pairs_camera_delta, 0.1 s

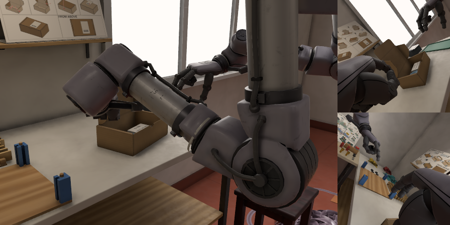R 64 -53 1000, -45 89 9, -79 -36 -49, 85, tips 15 -3 124, 25 97 125, 5 97 126, -11 40 66, -27 38 59. L -142 33 754, -7 73 68, 8 68 -73, 0, tips 33 -78 94, 26 -110 121, 5 -40 64, -11 -37 59, -27 -36 54. Base. Camera 472, 3 -95 -31

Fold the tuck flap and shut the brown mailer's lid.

R: position x=-2 y=+0 z=-1 rotation rx=+0.0 ry=-0.1 rz=+0.1 grip=-1 thumb thumb_x=+0 thumb_y=+1 thumb_z=+0 index index_x=+0 index_y=+0 index_z=+0 middle middle_x=+0 middle_y=+0 middle_z=+0 ring ring_x=+0 ring_y=+0 ring_z=+0 little little_x=+0 little_y=+0 little_z=-1 | L: position x=-2 y=-1 z=-1 rotation rx=+0.0 ry=+0.0 rz=+0.1 thumb thumb_x=+0 thumb_y=+0 thumb_z=+0 index index_x=+0 index_y=-1 index_z=-1 middle middle_x=+0 middle_y=-1 middle_z=+0 ring ring_x=+0 ring_y=+0 ring_z=+0 little little_x=+0 little_y=+1 little_z=+0 | base forward=+18 left=+18 turn_left=-2.4
